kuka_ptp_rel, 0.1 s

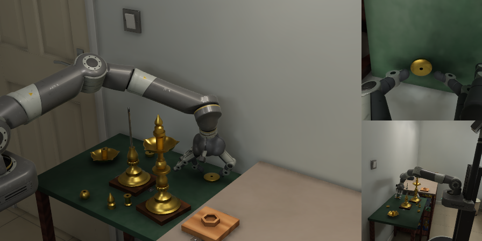R joints -3 78 -56 66 -81 -75 33, 748 -264 31, 22 9 -97, -30 95 3, 57, tips 0 -41 165, 30 125 157, 0 39 167, -30 122 159. Torso joints 738. Base. Camera -630 -1249 1002, 71 57 -41, 62 -79 -3

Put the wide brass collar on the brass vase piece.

PTP_REL {A1 0.20, A2 0.42, A3 0.17, A4 -0.40, A5 0.08, A6 0.26, A7 -0.05}
GRIP(55.8)
SET_thumb({thumb_x 0.0, thumb_y 1.1, thumb_z -1.5})
SET_middle({middle_x 0.0, middle_y -1.9, middle_z -2.8})
